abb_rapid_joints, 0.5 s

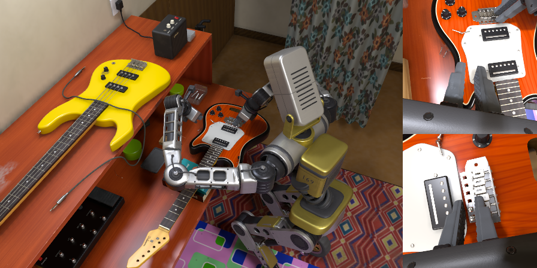R joints 81 41 -79 134 -119 89 -104, 389 -82 80, 46 16 -87, 26 -96 -4, 14. L joints 91 45 -69 94 -64 82 -42, 461 98 208, -1 -62 -79, -100 8 -5, 14. Torso joints 223. Base. Camera -360 962 1368, 47 -50 -73, -75 -66 -3
T_ROB_R: MoveAbsJ [80.8,40.8,-79.2,133.9,-119.3,89.0,-103.8], vmax, fine, tool0;
T_ROB_R: g_MoveTo 14.2;
T_ROB_L: MoveAbsJ [90.6,44.7,-68.8,94.2,-64.0,81.6,-42.5], vmax, fine, tool0;
T_ROB_L: g_MoveTo 13.6;
Set_torso [222.6];
Set_base [0.0,0.0,0.0];

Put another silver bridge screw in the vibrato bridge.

T_ROB_R: MoveAbsJ [82.1,40.9,-77.9,134.0,-117.2,89.9,-104.1], vmax, fine, tool0;
T_ROB_L: MoveAbsJ [92.8,29.7,-73.2,87.0,-75.5,88.6,-70.9], vmax, fine, tool0;
Set_base [0.0,0.1,0.0];
